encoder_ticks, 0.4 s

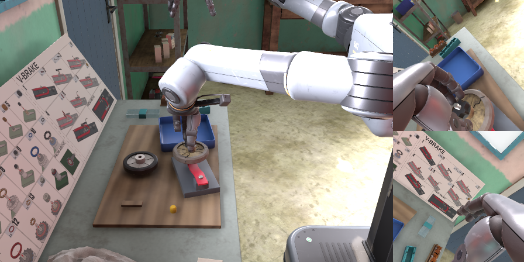R joints 84 71 -39 90 -103 96 -145, 575 -193 332, 0 0 -100, 100 0 0, 96, tips 17 -13 122, 29 106 123, 6 107 125, -18 107 121. L joints 94 73 -89 99 134 -57 -53, 571 149 98, 0 0 -100, -7 100 0, 34, tips 17 -21 124, 26 -72 125, 6 -72 124, -13 -40 67. Torso joints 471. Camera 522 952 581, 4 -87 -49, -100 -3 -1
2998,2854,1603,3069,881,3137,393,96,17,-13,122,29,106,123,6,107,125,-18,107,121,3114,2873,1041,3174,3573,1401,1444,34,17,-21,124,26,-72,125,6,-72,124,-13,-40,67,471

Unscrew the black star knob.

3000,2854,1604,3068,882,3139,393,96,17,-13,122,29,106,124,6,107,125,-18,107,121,3070,2659,1140,2888,3611,979,950,35,17,-21,124,26,-72,125,6,-73,124,-13,-40,67,470
